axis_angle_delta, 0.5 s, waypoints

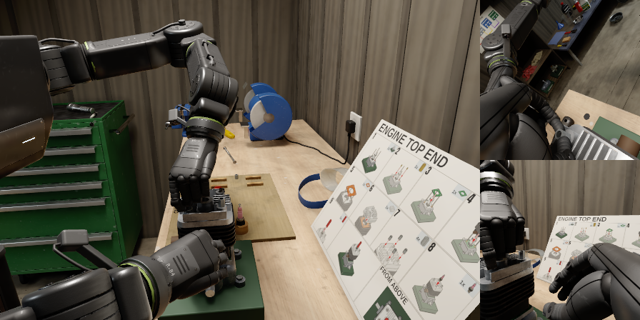R 482 -99 175, -18 76 -63, 79 49 36, 11, tips 13 27 105, 18 51 105, 3 51 105, -10 52 102, -23 53 92. L 442 7 187, 0 0 -100, 16 99 0, 0, tips 15 -29 91, 16 -47 92, 6 -38 53, -8 -36 47, -18 -35 42. Base. Camera 625 -479 462, -18 92 -35, 98 18 -4

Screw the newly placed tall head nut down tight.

right position: 0.0 0.0 0.0; index: 0.0 0.1 0.0; middle: 0.0 0.0 0.0; ring: 0.0 0.0 0.0; little: 0.0 0.0 0.0
left position: -0.1 -0.1 -0.1; rotation: 0.01 0.01 -1.00 16.5; thumb: 0.2 -2.5 -1.9; index: 0.6 2.4 -2.2; middle: 0.0 0.0 0.1; ring: 0.0 0.1 0.0; little: 0.0 0.0 0.0
base: 0.0 0.0 0.0
